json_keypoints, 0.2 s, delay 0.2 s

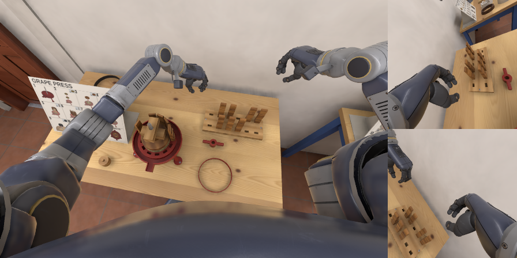R 467 -342 408, 17 4 -98, 96 20 17, 16, tips 15 31 124, 24 63 125, 6 62 125, -10 40 66, -22 39 59. L 550 -60 257, 0 -5 -100, -25 97 -5, 21, tips 15 -29 124, 24 -65 125, 6 -65 125, -10 -40 66, -21 -39 59. Base. Head -5 65. Camera 94 -7 843, 42 -4 -91, -9 -100 0
{"right": {"points": [446.8, -347.1, 525.9, 449.7, -346.0, 404.6, 484.5, -338.7, 410.9], "thumb": [15.0, 31.4, 124.0], "index": [24.1, 62.5, 125.4], "middle": [6.4, 62.5, 125.2], "ring": [-9.8, 40.4, 66.0], "little": [-21.7, 39.4, 59.1]}, "left": {"points": [550.2, -53.6, 377.2, 545.4, -40.4, 256.3, 555.6, -80.0, 258.5], "thumb": [15.0, -28.7, 124.3], "index": [24.0, -64.7, 125.1], "middle": [5.9, -64.6, 125.0], "ring": [-9.6, -40.0, 66.3], "little": [-21.1, -38.9, 59.4]}, "base": [0.0, 0.0, 0.000], "head": [-0.089, 1.135]}

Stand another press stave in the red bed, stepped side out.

{"right": {"points": [446.8, -346.6, 526.0, 449.6, -345.7, 404.7, 484.7, -338.4, 411.0], "thumb": [15.2, 31.9, 124.1], "index": [24.1, 62.1, 125.4], "middle": [6.4, 62.6, 125.2], "ring": [-9.8, 40.4, 66.1], "little": [-21.3, 39.5, 58.3]}, "left": {"points": [528.4, -95.8, 375.1, 518.2, -82.2, 254.6, 541.7, -115.7, 255.8], "thumb": [15.3, -29.5, 124.3], "index": [24.0, -64.8, 125.1], "middle": [5.9, -65.6, 125.0], "ring": [-9.7, -40.0, 65.9], "little": [-20.9, -38.9, 59.3]}, "base": [0.0, -0.1, 0.000]}
